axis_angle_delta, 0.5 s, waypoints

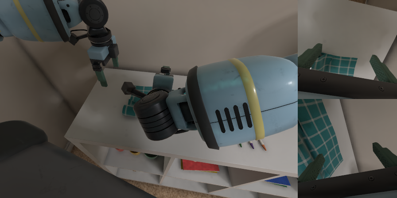R 519 107 892, 85 18 -50, 49 9 87, 110. L 523 322 879, -1 0 -100, 98 21 -1, 110. Base. Camera 214 30 1204, 59 25 -77, 39 -92 0

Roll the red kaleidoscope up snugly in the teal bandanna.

right position: 0.0 0.8 -2.3; rotation: 0.18 -0.98 -0.06 7.7
left position: 0.0 0.0 0.0
base: 0.0 0.0 0.0
